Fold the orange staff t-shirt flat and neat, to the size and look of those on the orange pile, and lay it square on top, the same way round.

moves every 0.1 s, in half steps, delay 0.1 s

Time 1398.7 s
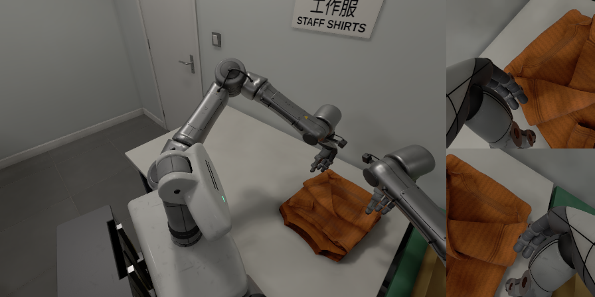C539 R619652357472594482580534549041t514522634i525579636m507579635r489580631e613613265 L590652404470594482420465450040t514478634i525421636m506421636r489421631e503570431

R480498487 L480500489
hold
hold
hold
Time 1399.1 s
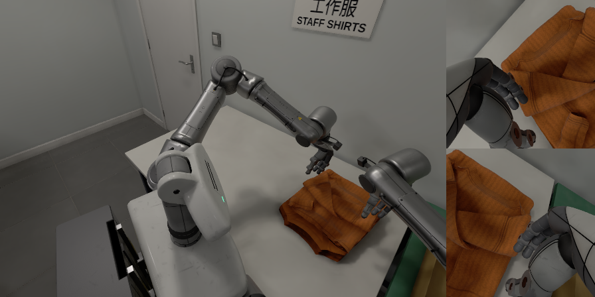C539 R615652354472594482580533549041t514522634i525579636m507579635r488580631e612612262 L586652401470594482420466451040t514478634i525421636m506421636r489421631e501569432

hold
hold
L498496498
R498498502
L500498500
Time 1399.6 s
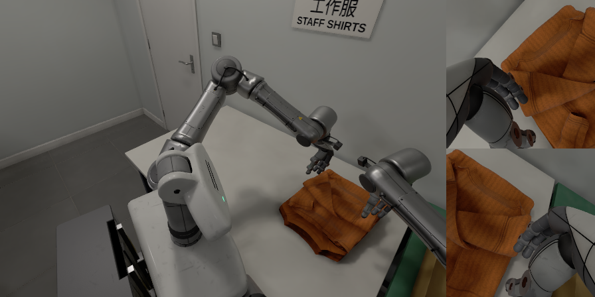C539 R615652354472594482580534549041t514522634i525579636m507579635r488580631e612612262 L586652401470594482420465451040t514478634i525421636m506421636r489421631e501569432

hold
hold
hold
L494500499502506498500t500502500i500497500m500498500r500497500
L494500499501510496500
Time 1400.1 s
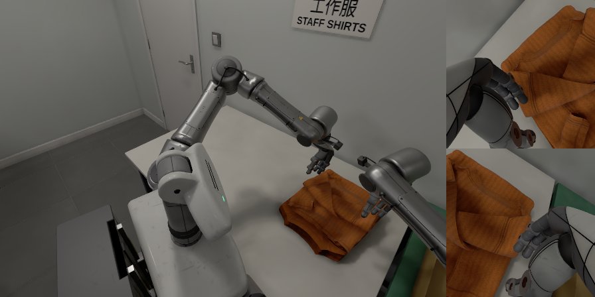C539 R615652355472594482580534549041t514522634i525579636m507579635r488580631e613612262 L586652401470594482420465451040t514478634i525421636m506421636r489421631e501569432

L492502501501512494500i500498500r500498500
L492502501499514494500
L492502501499516494500
L492502499501518494500
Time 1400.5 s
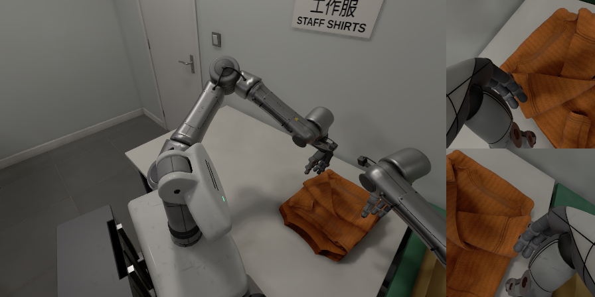C539 R615652355472594482580534549041t514522634i525579636m507579635r488580631e613612262 L586653402472595485415469457044t514479634i525419636m506419636r489418631e499570434

L490504500501518494500
L490504500501518492500e488508512
L490506500501520492500e488508512
L490506500501522492500
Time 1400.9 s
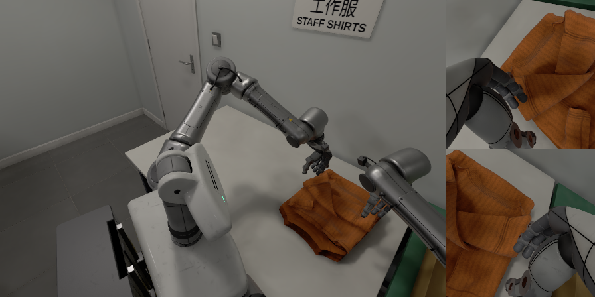C539 R615652355472594482580534549041t514522634i525579636m507579635r488580631e613612262 L584654402475596489409473469044t514479634i525419636m506419636r489418631e496571437

L490508500501524492500
L490508500501524492500
L490508500501524492500
L490508500500524490500
